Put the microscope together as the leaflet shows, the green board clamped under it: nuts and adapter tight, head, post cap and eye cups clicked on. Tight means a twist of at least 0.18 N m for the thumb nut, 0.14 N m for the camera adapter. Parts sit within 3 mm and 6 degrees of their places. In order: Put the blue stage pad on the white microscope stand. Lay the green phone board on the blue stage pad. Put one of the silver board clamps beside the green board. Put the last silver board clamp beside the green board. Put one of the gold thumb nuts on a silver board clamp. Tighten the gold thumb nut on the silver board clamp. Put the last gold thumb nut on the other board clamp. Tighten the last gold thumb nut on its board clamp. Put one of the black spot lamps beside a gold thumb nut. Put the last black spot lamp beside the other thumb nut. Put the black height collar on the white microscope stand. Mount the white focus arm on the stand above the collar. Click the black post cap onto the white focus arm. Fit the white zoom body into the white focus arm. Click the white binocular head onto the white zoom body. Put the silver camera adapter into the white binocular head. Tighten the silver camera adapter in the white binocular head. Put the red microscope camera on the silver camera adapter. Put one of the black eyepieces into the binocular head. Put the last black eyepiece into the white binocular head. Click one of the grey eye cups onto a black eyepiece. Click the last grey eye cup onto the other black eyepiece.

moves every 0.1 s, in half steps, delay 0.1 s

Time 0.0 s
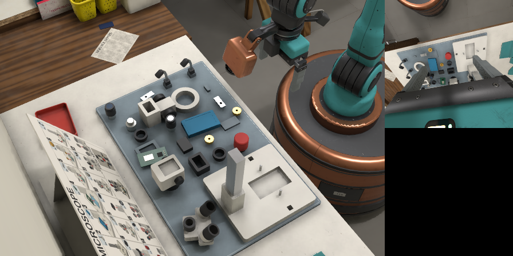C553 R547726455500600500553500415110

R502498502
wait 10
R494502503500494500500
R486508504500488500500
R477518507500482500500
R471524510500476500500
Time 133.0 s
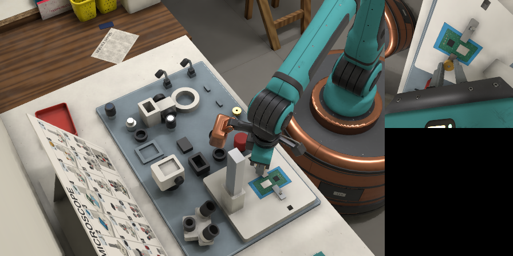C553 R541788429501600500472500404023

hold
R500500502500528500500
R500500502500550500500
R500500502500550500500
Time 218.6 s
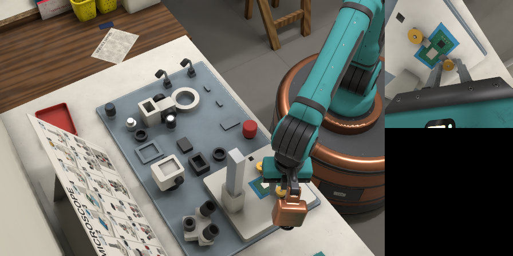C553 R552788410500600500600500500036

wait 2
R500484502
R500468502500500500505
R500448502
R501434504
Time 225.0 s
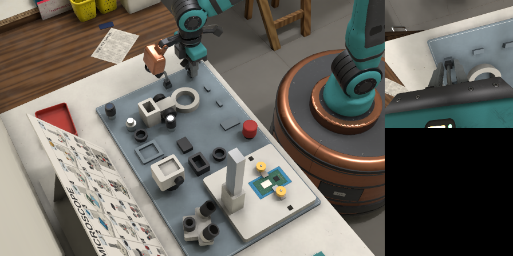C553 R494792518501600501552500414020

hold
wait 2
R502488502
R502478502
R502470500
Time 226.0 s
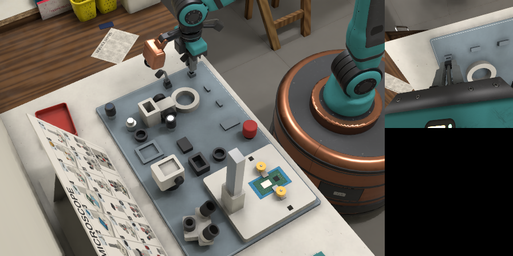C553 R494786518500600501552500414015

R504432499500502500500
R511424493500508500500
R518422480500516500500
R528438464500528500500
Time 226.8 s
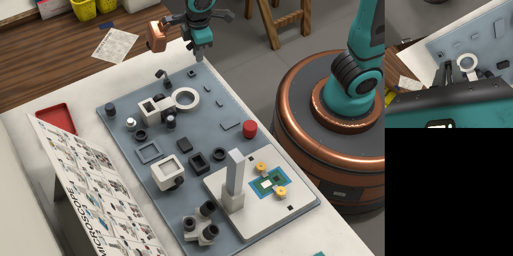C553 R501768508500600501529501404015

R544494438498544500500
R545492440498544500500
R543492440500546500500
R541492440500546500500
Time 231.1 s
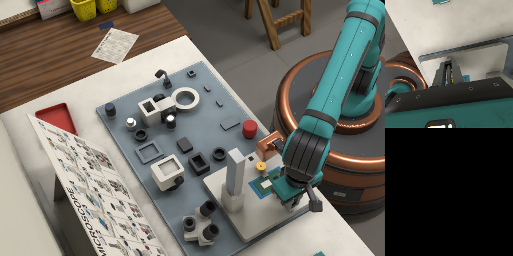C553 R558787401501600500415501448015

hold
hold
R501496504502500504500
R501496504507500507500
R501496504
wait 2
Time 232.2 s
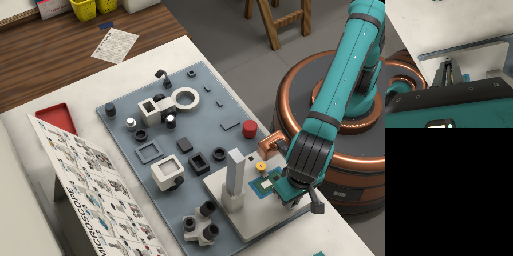C553 R558787401498600503415500448015

hold
R501502504
R501500504
hold
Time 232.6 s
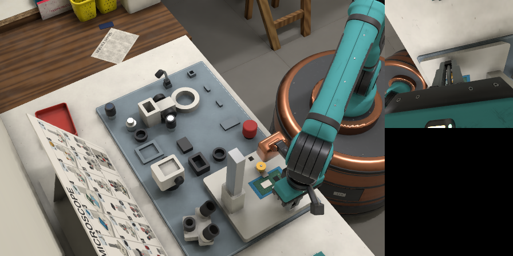C553 R558788401498600503415499448015

hold
R501502504
R501508504
R501512504
R499512504
R501508504
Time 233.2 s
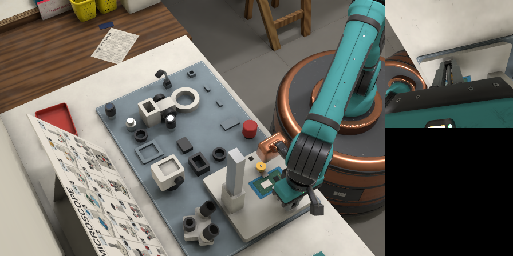C553 R558789401498600503414499448015

R501506504
hold
R501502504
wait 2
R499500504500500500523
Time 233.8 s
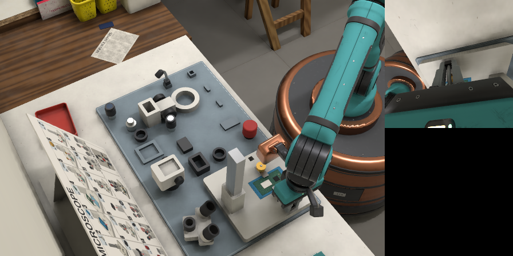C553 R558791401498600503414499448015

R499498504
hold
hold
hold
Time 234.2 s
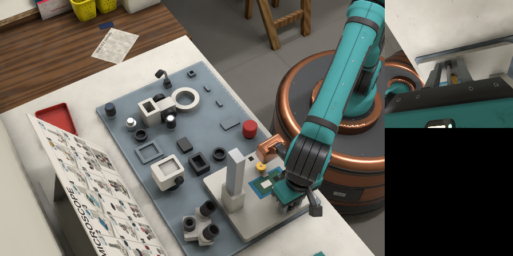C553 R557791402498600503414499448038

hold
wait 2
R498484502
R498468502
R500448502498500498500
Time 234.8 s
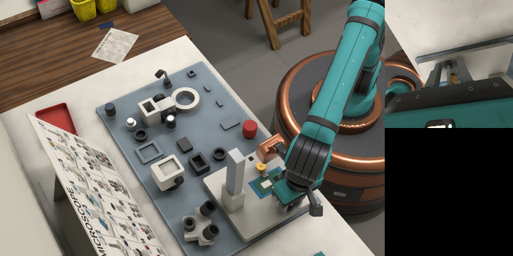C553 R557790401498600503414499448038

R502436500
R504424501498500496500
R502414502496500497500
R499412510
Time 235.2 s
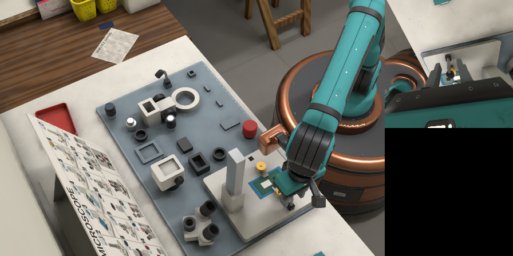C553 R558779401499600502414500448038

R491418523496500499500
R476442551
R462464578498498498500
R454482597500496500500
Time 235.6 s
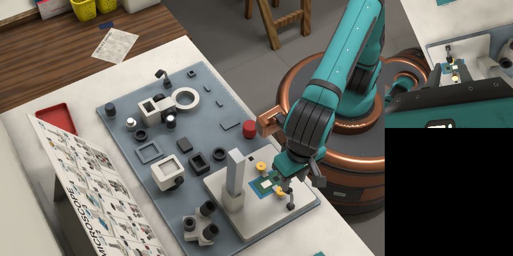C553 R555766406500600500415500448038

R452488599500496500504
R452492599
R450492601500496500497
R448492599
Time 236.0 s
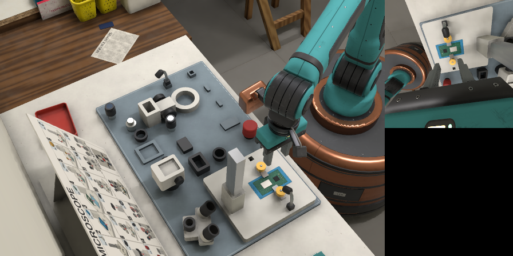C553 R546765423500600499416500446040

R446488598502494500500
R444492596502490502500
R442496596502482502500
R439498594500474502500
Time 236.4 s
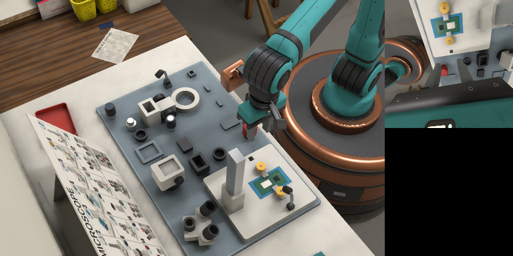C553 R537764440501600500418500442039

R437498589500466500504
R437498579500460500500
R440500570500458502500
R442498566500456502500
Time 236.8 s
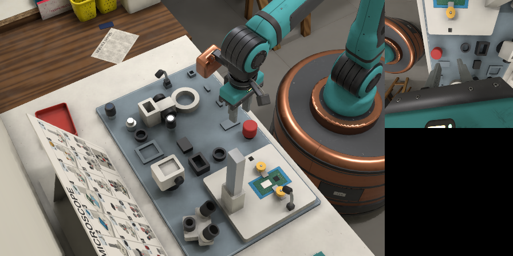C553 R526764455501600499432500427039

R442498566500456502504
R440498564502456502500
R441498562502456502497
R441498560500456502500
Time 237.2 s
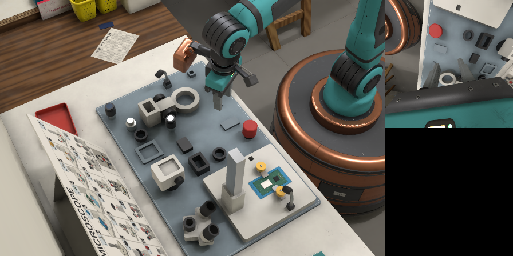C553 R515764466501600500454500411043

R443498562500456500500
R444500564500456500500
R444502564500456500500
R444502566500456502500
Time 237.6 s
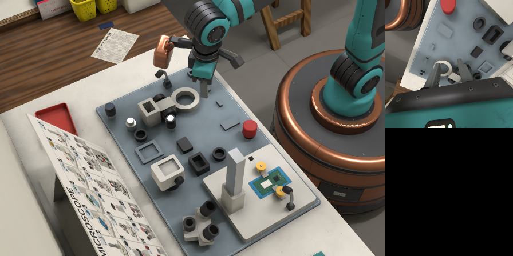C553 R505764477501600500480500402040

R442500566500456502500
R442500566500456502500
R444498564500458502500
R447498561500458500500
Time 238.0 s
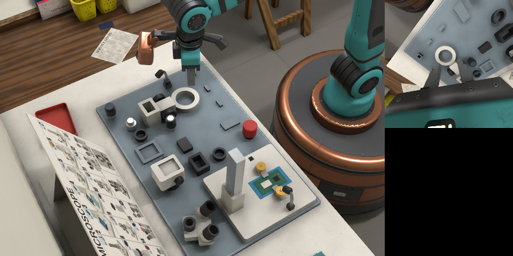C553 R494765488501600500507500400040

R449496561500456500500
R447498561502456500500
R447502561502456502500
R447510557500460502500
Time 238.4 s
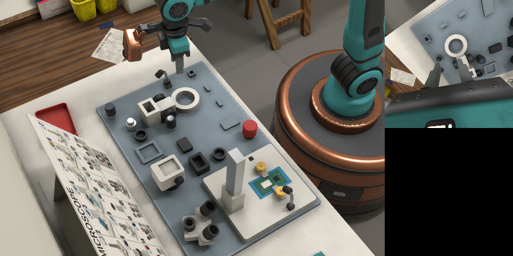C553 R484765499501600500533500406040

R450520551500464502500
R464538535500476500500
R482550518
R499556506500496500500
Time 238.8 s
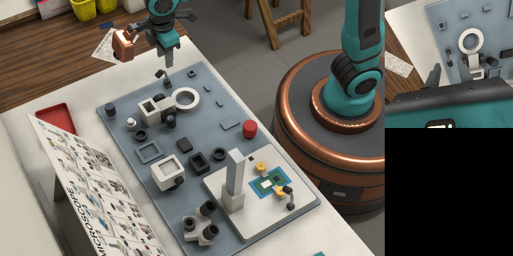C553 R476769507501600500551500414040

R504556501
R506556501
R504554501
R504546501
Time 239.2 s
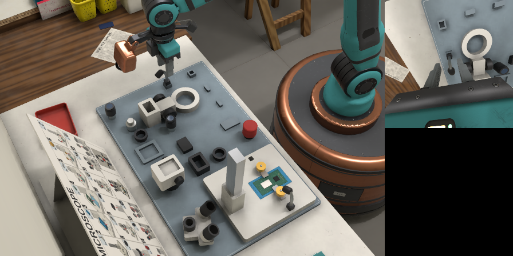C553 R476780507501600500552500415040

R504536499
R504520499
hold
hold
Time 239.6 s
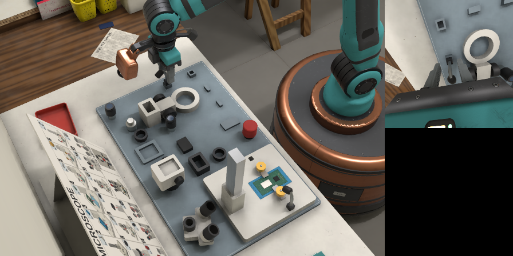C553 R476786507501600500552500415040

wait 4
R502496498
hold
hold
hold
R504506499500500502495
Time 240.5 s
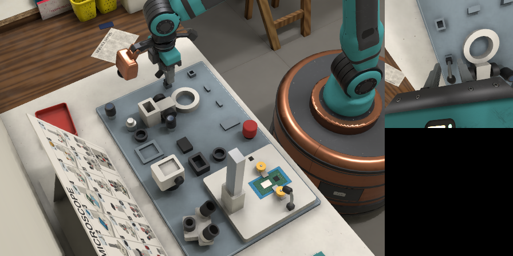C553 R476786507501600500552500415040

R504514498500500502490
R504522499
R502522500500500500496
R502520502
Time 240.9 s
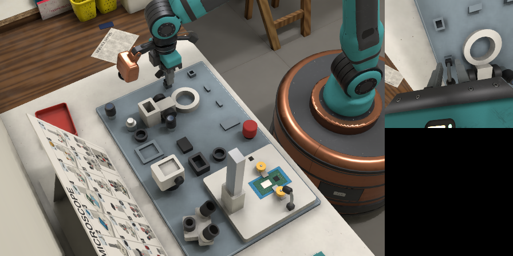C553 R476789507500600500552500415025

R502516500
R502510500
hold
hold
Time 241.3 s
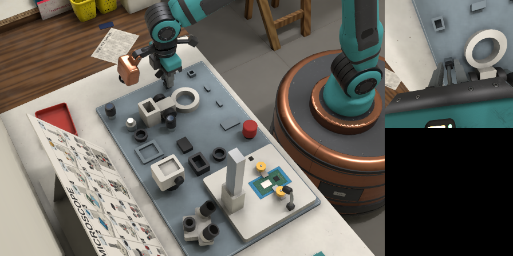C553 R476792507500600500552500415026

hold
R502498500500500500474
hold
hold
hold
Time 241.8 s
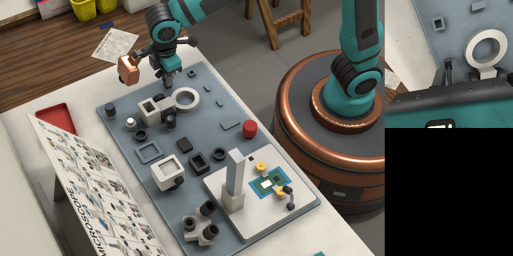C553 R476792507500600500552500415015

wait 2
R502488500
R502480498
R502470498
R504468498
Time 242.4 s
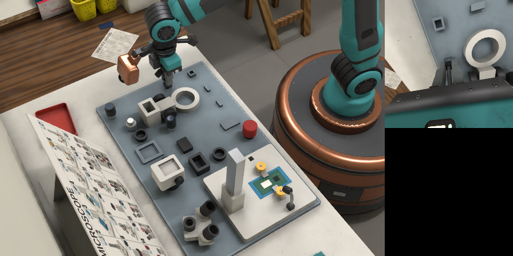C553 R476790507500600500552500415015

R502464498
R501458496
R500446498
R502434498
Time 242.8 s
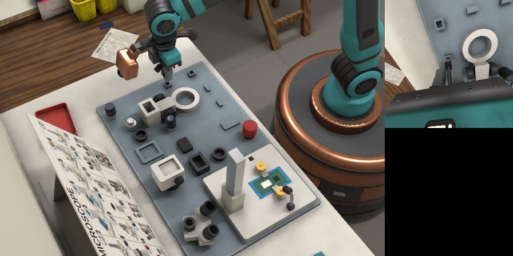C553 R476784506500600500552500415015

R509422491500494500500
R517416478500486500500
R533436461500474500500
R544460448500466500500
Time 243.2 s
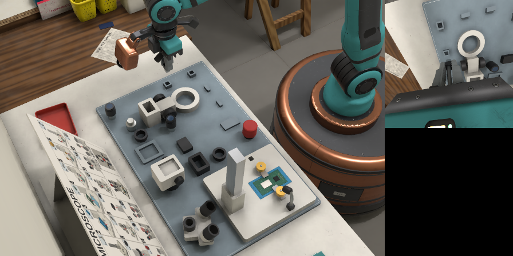C553 R478771504500600500556500417015

R555484443498460498500
R559492440498456498500
R559496442498456498500
R559496442498456500500
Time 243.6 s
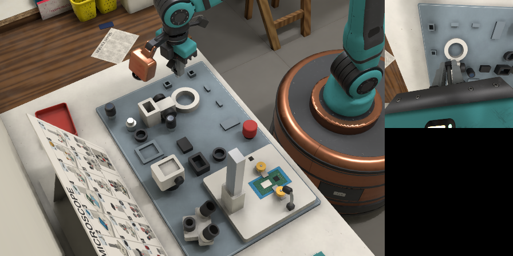C553 R487768494501600500575499433015

R557498442498456500500
R559502440498456498500
R555500439498456498500
R555498439498456498500
